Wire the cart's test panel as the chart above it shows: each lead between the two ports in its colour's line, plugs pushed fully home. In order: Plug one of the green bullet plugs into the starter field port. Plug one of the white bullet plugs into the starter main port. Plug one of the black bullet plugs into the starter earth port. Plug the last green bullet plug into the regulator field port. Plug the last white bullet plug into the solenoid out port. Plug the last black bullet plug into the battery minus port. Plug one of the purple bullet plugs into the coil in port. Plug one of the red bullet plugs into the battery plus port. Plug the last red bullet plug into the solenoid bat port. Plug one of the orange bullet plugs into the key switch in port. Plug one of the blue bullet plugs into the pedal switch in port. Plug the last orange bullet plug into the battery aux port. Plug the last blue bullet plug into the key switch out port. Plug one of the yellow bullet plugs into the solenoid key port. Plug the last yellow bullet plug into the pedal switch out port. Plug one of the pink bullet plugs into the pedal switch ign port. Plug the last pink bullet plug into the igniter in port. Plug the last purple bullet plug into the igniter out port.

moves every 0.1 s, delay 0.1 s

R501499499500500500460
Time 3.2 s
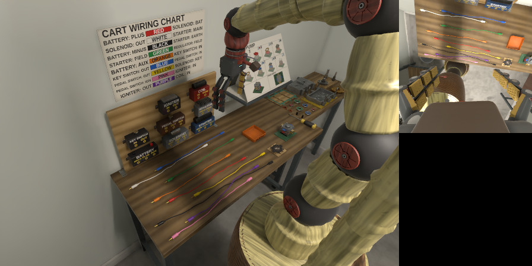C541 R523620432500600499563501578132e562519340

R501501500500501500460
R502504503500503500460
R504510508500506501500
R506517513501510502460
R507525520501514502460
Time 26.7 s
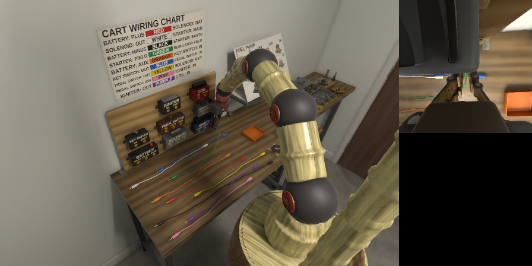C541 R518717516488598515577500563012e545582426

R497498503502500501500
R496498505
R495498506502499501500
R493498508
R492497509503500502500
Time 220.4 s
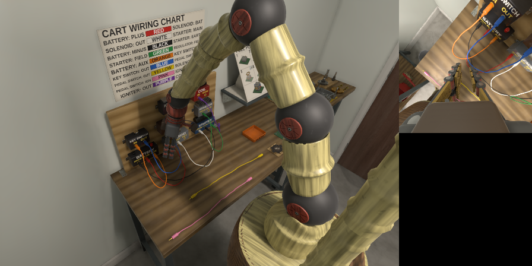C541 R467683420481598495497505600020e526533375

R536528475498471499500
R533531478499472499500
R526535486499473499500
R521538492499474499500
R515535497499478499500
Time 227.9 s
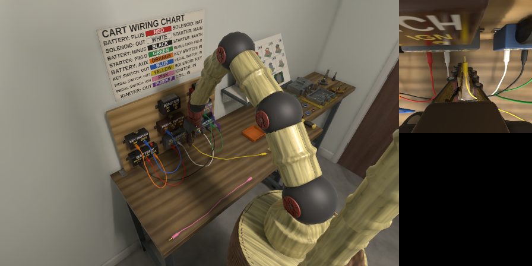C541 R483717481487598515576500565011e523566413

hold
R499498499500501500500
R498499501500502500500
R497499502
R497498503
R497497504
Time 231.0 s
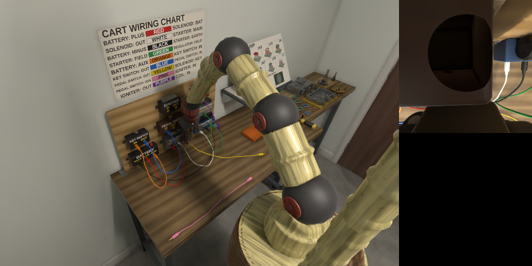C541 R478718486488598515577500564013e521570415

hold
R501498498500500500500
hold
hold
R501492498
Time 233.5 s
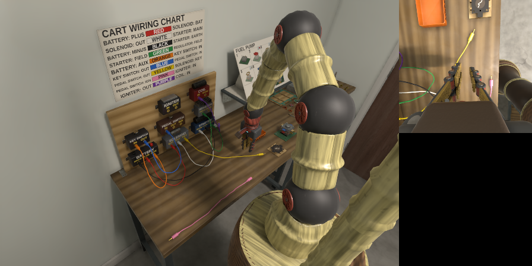C541 R565710464512598516555507417020e561550402

R545501519501526499500
R535502520501522500500
R526503518501517499500
R516502513501511499500
R508500508501506499500
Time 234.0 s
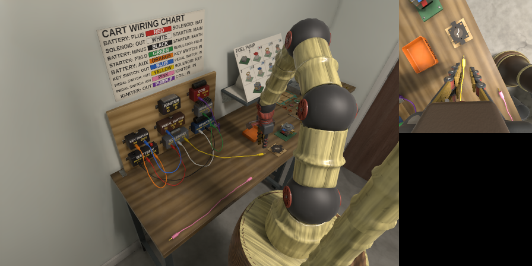C541 R582712474517598512522508403020e569556408

R504499503
R502498500501501500500
hold
R500498499500500500500
hold
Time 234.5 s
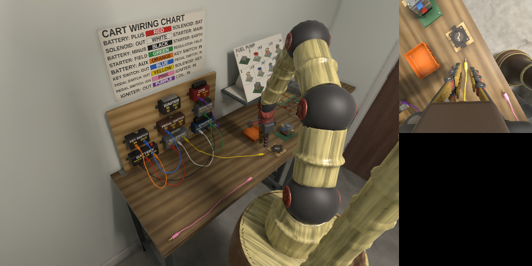C541 R583712475517598512519509402020e569557408

hold
R499503499
R498509499
R497519499
R496527500
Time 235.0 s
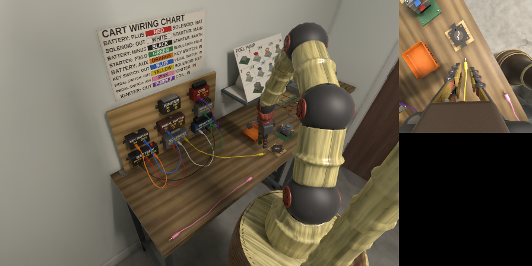C541 R582719475517598512519508402020e569560411

R495533500
R495533501
R497527499
R499517500
R500510499
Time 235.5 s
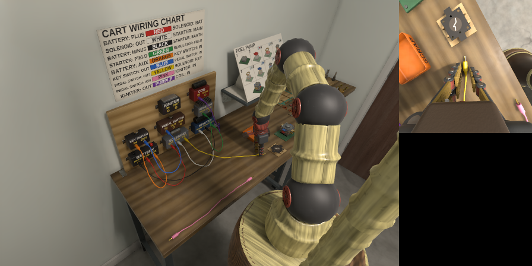C541 R580733476517598511519508402020e568573417

R500506499
R500503498
hold
R500501499
R500501499500500500479
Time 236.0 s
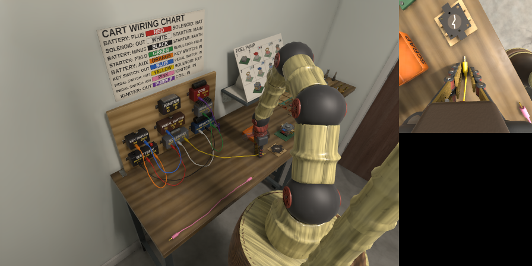C541 R580735476517598512519508402020e568574418

hold
hold
hold
hold
hold
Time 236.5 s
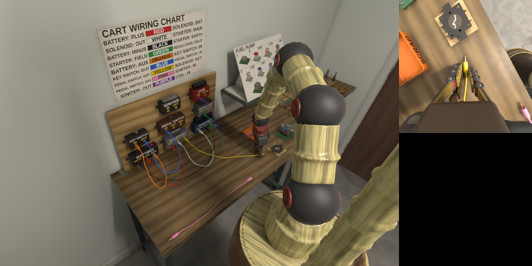C541 R580735477517598512519509402012e568574418

hold
hold
hold
hold
hold
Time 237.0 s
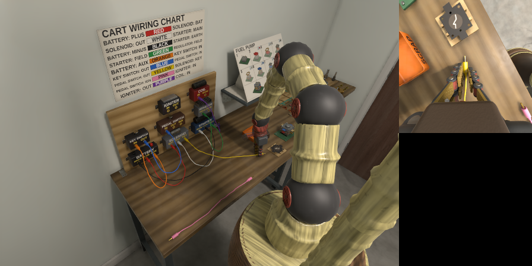C541 R580735477517598512519509402011e568574418

hold
R500494496
R500487494500499500500
R499475492500497500500
R497466485500494500500
R492463475499488500500
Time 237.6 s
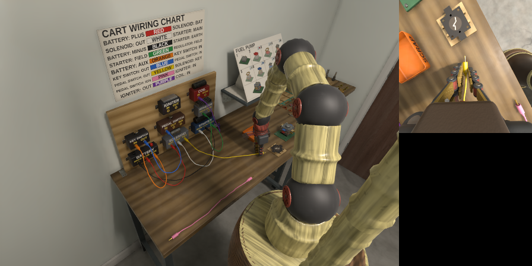C541 R580728474517598513523509403011e568566413

R487464466499482499500
R479465464499478499500
R472466466498476500500
R464469473498476500500
R457472479498477499500
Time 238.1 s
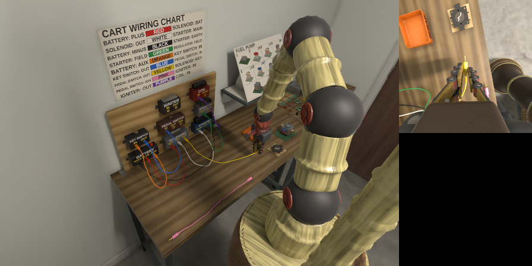C541 R569709457512598517556508418011e562547396

R453474483498478499500
R452474484498477500500
R452475484499477500500
R452475484499477500500
R452474484499477500500
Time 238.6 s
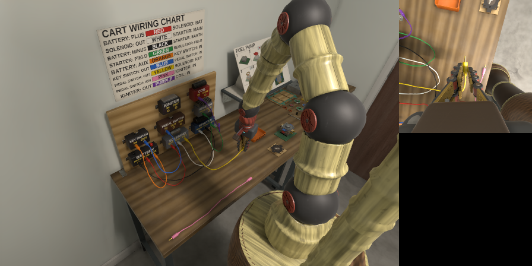C541 R542695448506598520587504452011e552536383

R452474484499477500500
R452474484499477500500
R451475486499477500500
R449478492499477500500
R449483499499476500500
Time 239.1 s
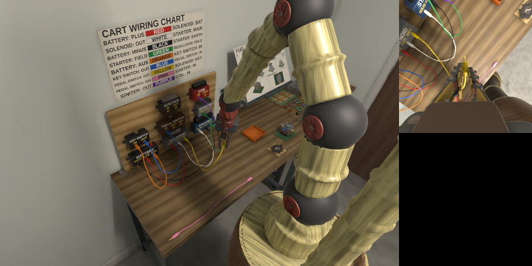C541 R516682441499598520600503492011e545529372

R451494513499475500500
R453504527500476500500
R456509534500477500500
R457509535501477500500
R459509533501478500500
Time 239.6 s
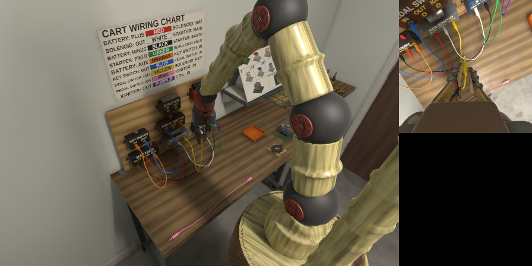C541 R493683452493598517595501531011e533536383

R460508530501479500500
R465506526501482500500
R472505521501485500500
R481503516501490501500
R487502511501495501500
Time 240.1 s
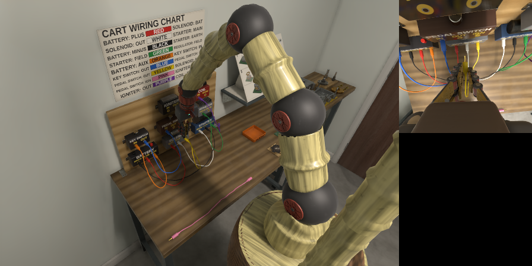C541 R474687466489598515580500561011e525546393

R491501509
R494500506500499500500
R497499504
hold
hold
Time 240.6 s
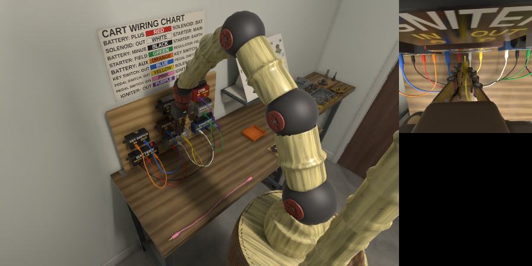C541 R470689470488598514577500563011e523549395

R500498498501500500500
hold
hold
R500499500500499500500
R499499501500498501500
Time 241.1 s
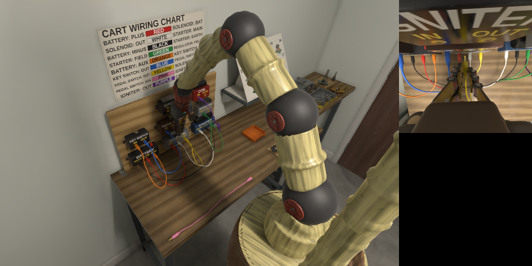C541 R470689470488598515577500563011e523549395

R498498502
R498498503
R497498504
R496498504
R496498504
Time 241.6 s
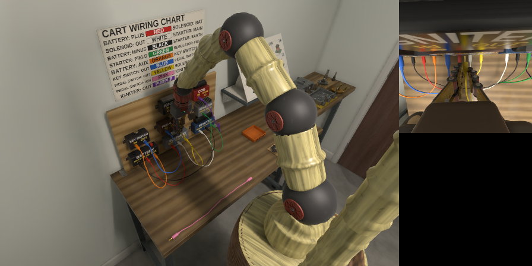C541 R468689472487598515576500565011e522550397

R496498504
hold
hold
R499497500
hold
hold
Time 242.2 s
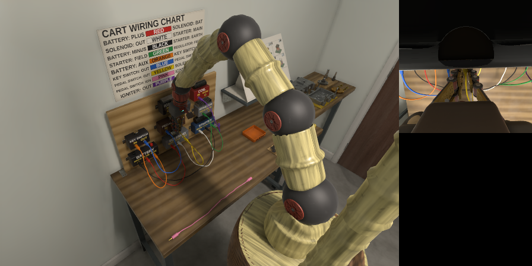C541 R468689474487598514576500565011e521551398

R496498504
R494498507502500501500
R493498508
R492498508502500502500
R491497510
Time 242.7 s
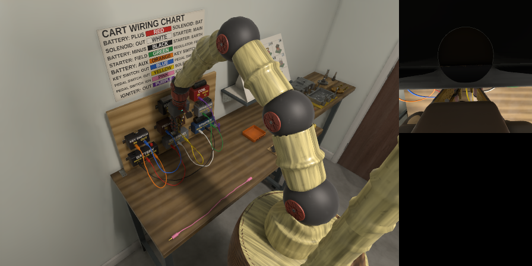C541 R466689476487598515576500565011e520553399

R492497509503499502500
R491497509
R492497509503500502500
R496497504501500502500
R499498500500500501500
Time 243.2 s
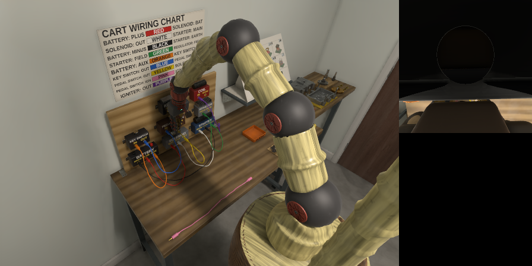C541 R466689476487598515576500565011e520554400

R500498499
hold
hold
R500498499501500501510
R500498499501500501509
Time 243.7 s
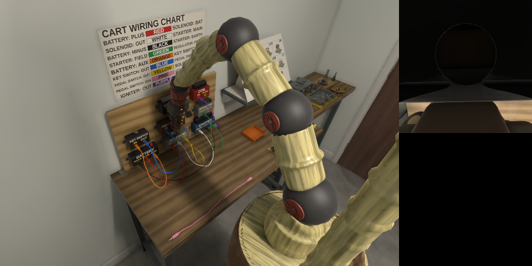C541 R466689476487598515576500565011e520553399

hold
hold
hold
R501498498500500500500
hold
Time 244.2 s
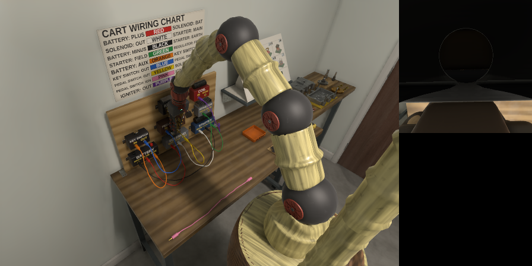C541 R466689476487598515576500565020e521552399

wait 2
R501493498
R503488496500501500500
R508482491500503500500
R515481484499507500500
R525488475499512501500
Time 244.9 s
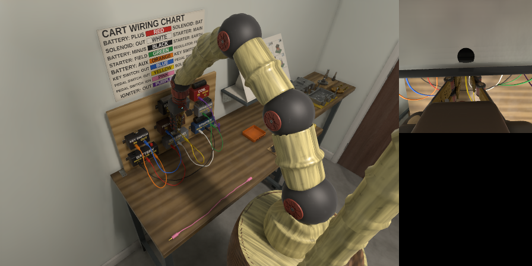C541 R468684473487598515578500562020e524547394

R532498468499517501500
R537503465499520501500
R538504464500521501500
R538504463500521501500
R538504463499521501500
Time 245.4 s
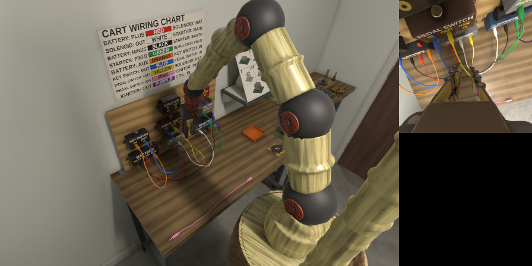C541 R487684456491598518595503533020e533537383

R539504465499521500500
R541506468499521500500
R544510474499522501500
R547513480499522501500
R548516487499522501500
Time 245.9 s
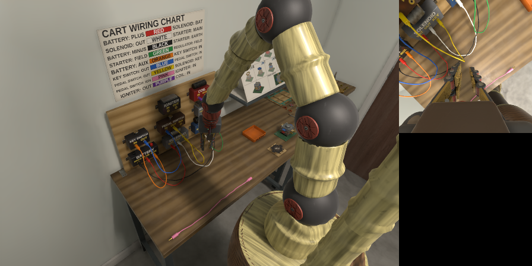C541 R509689440496598520600505493020e541533376

R549517491500521501500
R549518492500521500500
R549517493500521500500e513509511
R549517493501521500500e515510511
R549518493501521500500
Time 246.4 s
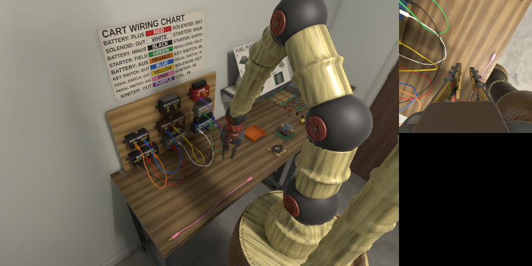C541 R535699436502598520589507455020e550537381

R547519491500521500500
R543516492501520500500
R534517491501516499500
R524515492501513499500
R515511494501509499500
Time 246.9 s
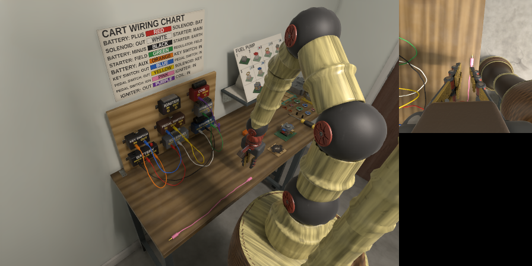C541 R558710431508598519566509426020e559546379

R509506497501505499500
R504502498
hold
R500498499500500500500
hold
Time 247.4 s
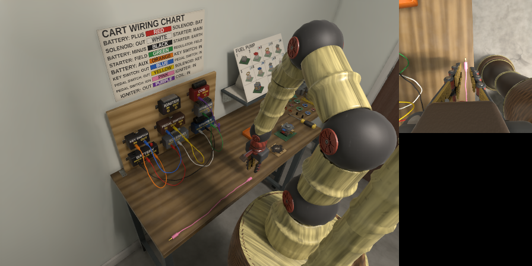C541 R561713431510598519563509423020e560548377

hold
R500503499
R499509498
R497518498
R496527498
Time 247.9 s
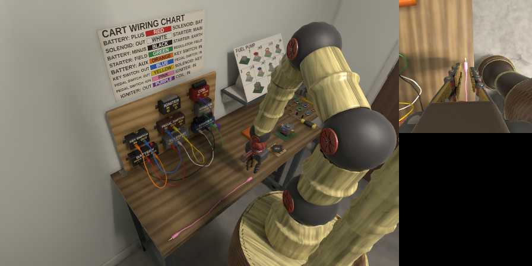C541 R560717431510598519563508422020e559553378

R496533498
R496533498
R497526498
R499517499
R500510500
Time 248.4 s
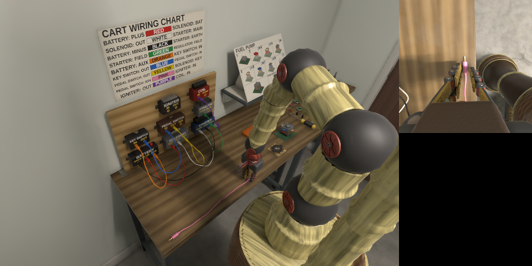C541 R558732431510598518563508422020e558568380

R500507499
hold
R500501499500499500490
R499501499500499500480
hold
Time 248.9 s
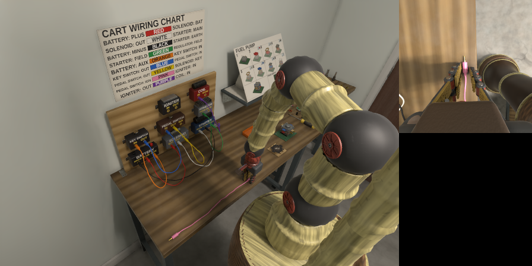C541 R558735431510598518563508423020e558570381

hold
hold
hold
hold
hold
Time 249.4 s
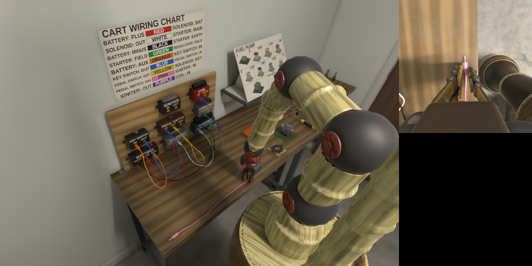C541 R558735431510598519563509423012e558570380

hold
hold
R502495496
R502487496
R500474499500498500500
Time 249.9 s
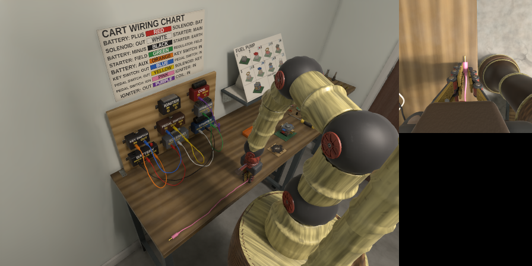C541 R558733431510598519563509423011e558568379

R497464498500495500500
R491456500500489500500
R486451502499483499500
R483448503498481499500
R481448504498480499500
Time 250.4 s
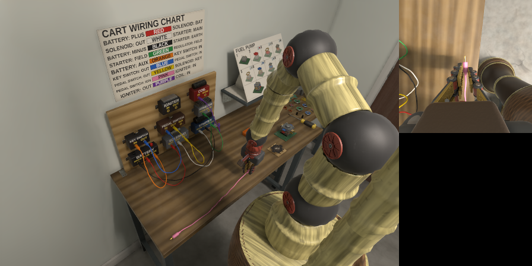C541 R553709432506598521579508439011e557545378

R476452506499478499500
R470456507499477499500e491468491
R463463508499478499500
R455468509499478499500
R452475510499478499500
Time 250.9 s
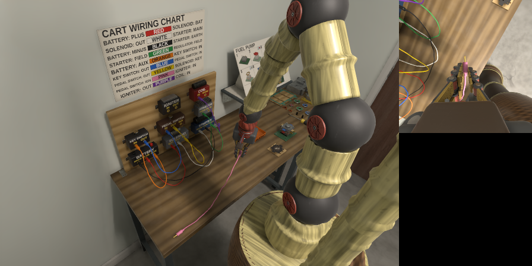C541 R538689436501598520596505471011e552528373

R450478513500479499500
R450482517500478500500
R452486521500478500500
R456495528500478500500
R459503534500478500500
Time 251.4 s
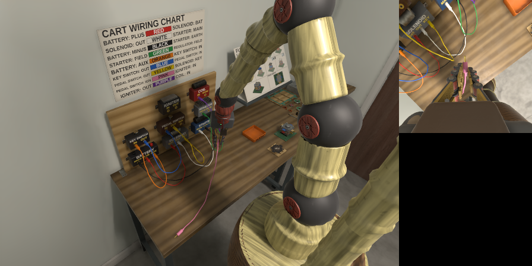C541 R510680447495598519599502515011e543529376

R462508538500479500500
R463510539501479499500
R464509538502479499500
R466508535502480500500
R471506529501483500500
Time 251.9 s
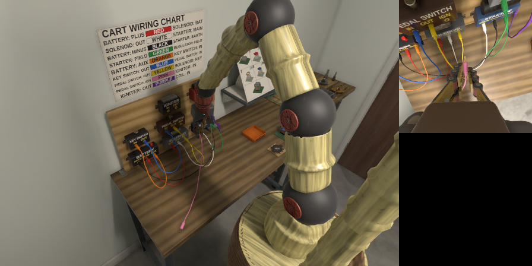C541 R489686467490598516586500551011e532541392

R477505523501487500500
R483503517501492501500
R488501512501495501500
R491500509
R493500506
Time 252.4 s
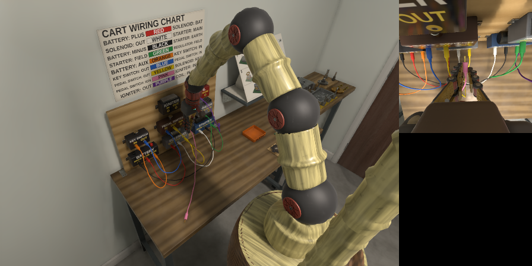C541 R481688476488598515577500563011e528548399

R497500502
hold
hold
hold
R499499500500498500500
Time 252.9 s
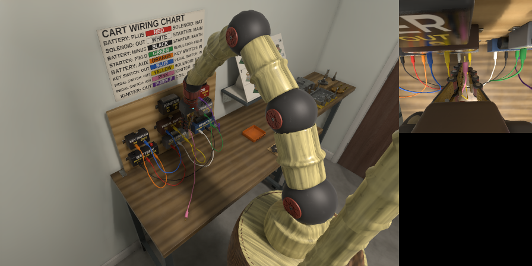C541 R479688478487598515577500563011e527549399

R498499501
R498499502
R497499503501499500500
R497498503
R496498503
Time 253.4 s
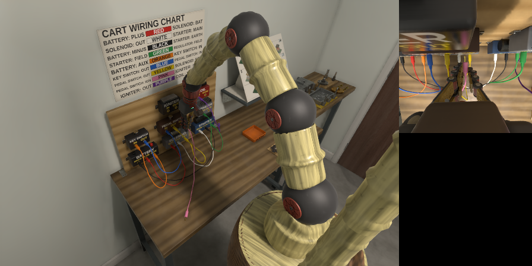C541 R478689479487598515576500565011e527550401

R496498503
R496498504
hold
hold
hold
